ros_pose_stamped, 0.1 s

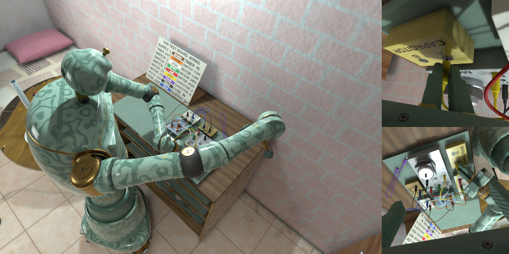R 594 -181 1177, -18 34 -92, -89 -46 0, 110. L 465 -30 877, 71 -12 -69, 18 98 1, 9. Base. Camera 207 -653 1948, 22 60 -77, 96 -26 7
right_pose: {position: {x: 0.5936, y: -0.1815, z: 1.1772}, orientation: {x: -0.837, y: 0.510, z: 0.171, w: 0.102}}
right_gripper: {position: 0.1100}
left_pose: {position: {x: 0.4649, y: -0.0305, z: 0.8768}, orientation: {x: 0.085, y: 0.916, z: -0.031, w: 0.391}}
left_gripper: {position: 0.0091}
base: {forward: 0.0000, left: 0.0000, turn_left: 0.000}

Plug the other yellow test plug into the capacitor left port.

right_pose: {position: {x: 0.5944, y: -0.1817, z: 1.1767}, orientation: {x: -0.837, y: 0.510, z: 0.172, w: 0.102}}
left_pose: {position: {x: 0.4644, y: -0.0306, z: 0.8645}, orientation: {x: 0.085, y: 0.919, z: -0.031, w: 0.384}}
left_gripper: {position: 0.0000}
base: {forward: 0.0001, left: 0.0001, turn_left: 0.000}
